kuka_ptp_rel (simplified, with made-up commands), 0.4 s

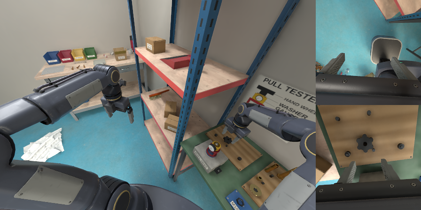R joints -2 36 -6 83 -19 62 56, 533 -257 87, 0 0 -100, -76 -65 0, 59. L joints 0 -7 -1 101 -20 86 0, 331 315 267, 0 0 -100, 0 -100 0, 110. Torso joints 505. Base. Camera 52 28 666, 71 24 -66, 33 -95 0

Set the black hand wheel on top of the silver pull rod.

R: PTP_REL {A1 2.65, A2 5.09, A3 -0.46, A4 -6.05, A5 0.60, A6 0.19, A7 -2.28}
L: PTP_REL {A1 0.00, A2 -0.10, A3 -0.01, A4 0.06, A5 0.00, A6 0.01, A7 -0.03}
